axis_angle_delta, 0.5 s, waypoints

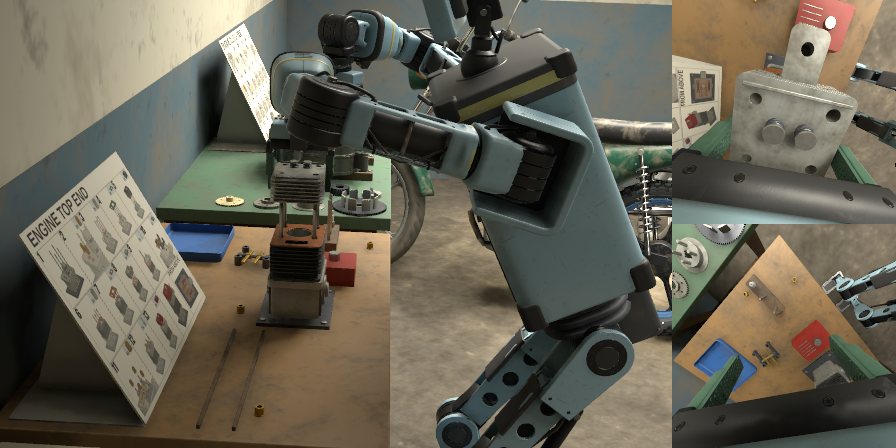R 391 -328 316, 0 0 -100, -86 51 0, 110. L 441 0 266, 0 0 -100, -100 0 0, 100. Base. Camera 292 1693 760, 4 -95 -32, -100 -6 3

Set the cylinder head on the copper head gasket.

right position: 0.0 0.0 0.1
left position: 0.0 0.0 -1.0; rotation: -0.90 -0.43 0.13 0.1; gripper: 8.0
base: 0.0 0.0 0.0
